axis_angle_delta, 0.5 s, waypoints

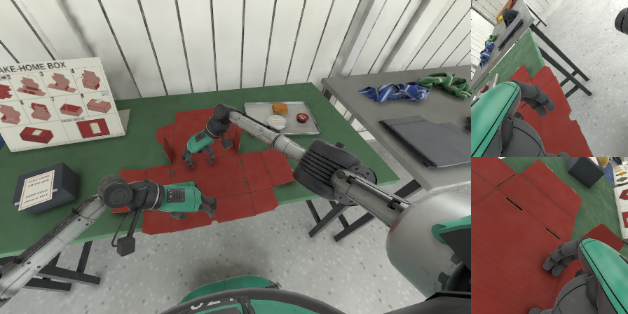R 552 19 17, 0 1 -100, -2 100 1, 54, tips 16 11 125, 24 80 125, 6 80 125, -10 40 66, -22 40 60. L 332 41 64, 10 -15 -98, 2 99 -15, 59, tips 15 -10 124, 24 -84 126, 7 -84 125, -10 -40 66, -22 -39 60. Base. Head -11 46. Camera 110 -16 560, 63 -14 -77, -20 -98 2

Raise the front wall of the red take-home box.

right position: -0.1 -0.3 -1.7; rotation: 0.80 0.60 -0.01 0.2; gripper: 4.0; thumb: -0.1 0.9 -0.1; index: 0.0 -0.5 0.0; middle: 0.0 -0.4 -0.1; ring: 0.0 0.0 -0.2; little: 0.1 0.0 -0.2
left position: -4.4 -2.4 -1.9; rotation: -0.47 -0.80 -0.37 13.6; gripper: 7.3; thumb: 0.0 0.8 0.0; index: 0.0 -0.6 0.0; middle: 0.0 -0.7 0.0; little: 0.0 -0.1 0.0
base: 0.0 0.0 0.0
